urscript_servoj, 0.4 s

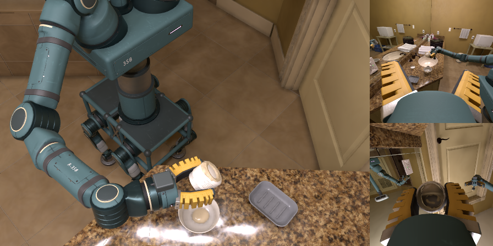R joints 67 100 105 78 135 -61 108, 658 -298 239, 46 88 -5, -89 47 0, 49. L joints 21 19 3 99 65 83 51, 542 196 470, 18 -98 -7, -98 -18 -11, 87. Torso joints 215. Camera 834 -550 890, -39 42 -82, 72 70 2
servoj([1.1690, 1.7463, 1.8374, 1.3634, 2.3484, -1.0609, 1.8920]) # right
rq_move(111) # right
servoj([0.3600, 0.3347, 0.0526, 1.7358, 1.1418, 1.4569, 0.8979]) # left
rq_move(1) # left
set_torso([0.215])

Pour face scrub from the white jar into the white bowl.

servoj([1.1572, 1.6876, 1.8591, 1.3835, 2.3605, -1.0514, 1.9597]) # right
rq_move(139) # right
servoj([0.3563, 0.3362, 0.0538, 1.7373, 1.1422, 1.4503, 0.8976]) # left
